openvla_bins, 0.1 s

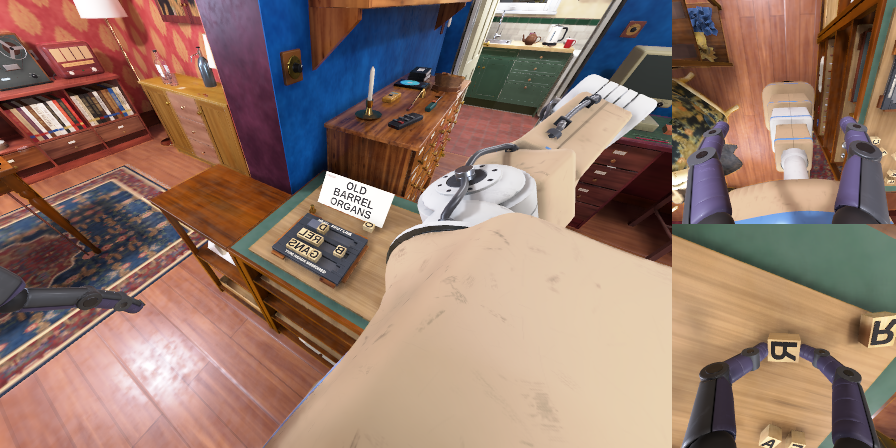R 475 68 735, -1 71 71, 97 19 -18, 31, tips 0 -24 145, 0 23 146. L -298 146 238, 0 71 71, 53 -60 60, 126, tips 0 75 146, 0 -74 147. Base. Head -58 45. Camera 611, 0 -70 -71

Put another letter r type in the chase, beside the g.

124 121 120 128 131 131 33 128 128 128 128 128 128 128 128 128 128 128 128 255 128 128 128 128 128 128 128 128 128 128 128
